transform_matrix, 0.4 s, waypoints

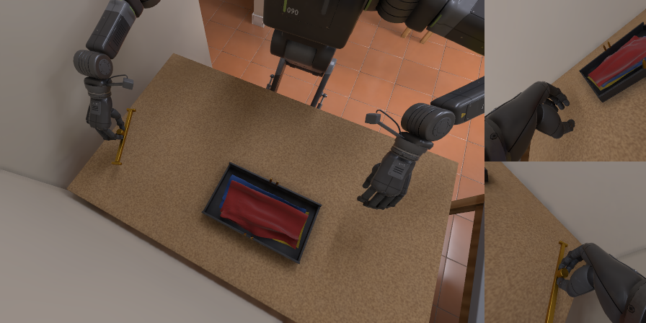R 600 -428 89, 0 0 -100, 98 19 0, 13, tips 15 32 124, 24 61 125, 6 60 125, -10 42 56, -22 42 51. L 465 352 143, 18 1 -98, -98 1 -18, 30, tips 15 -24 124, 21 -69 125, 4 -69 125, -13 -69 122, -28 -71 109. Base. Camera 734 130 759, -31 -18 -93, -44 90 -3
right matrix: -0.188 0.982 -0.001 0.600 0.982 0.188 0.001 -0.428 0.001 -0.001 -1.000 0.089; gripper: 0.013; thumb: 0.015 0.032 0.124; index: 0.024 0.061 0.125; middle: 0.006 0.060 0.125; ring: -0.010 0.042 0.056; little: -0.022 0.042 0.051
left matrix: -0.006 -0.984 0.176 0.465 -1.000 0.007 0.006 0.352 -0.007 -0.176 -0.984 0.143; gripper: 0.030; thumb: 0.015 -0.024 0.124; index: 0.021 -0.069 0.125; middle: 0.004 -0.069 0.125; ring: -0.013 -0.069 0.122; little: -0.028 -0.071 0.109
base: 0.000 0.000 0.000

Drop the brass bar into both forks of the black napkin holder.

right matrix: -0.114 0.993 -0.002 0.602 0.993 0.114 0.001 -0.319 0.001 -0.002 -1.000 0.136; gripper: 0.001; thumb: 0.017 0.051 0.117; index: 0.022 0.051 0.122; middle: 0.006 0.051 0.121; ring: -0.011 0.042 0.057; little: -0.021 0.042 0.051
left matrix: -0.006 -0.984 0.177 0.465 -1.000 0.007 0.006 0.352 -0.007 -0.177 -0.984 0.143; thumb: 0.015 -0.025 0.124; little: -0.027 -0.071 0.109
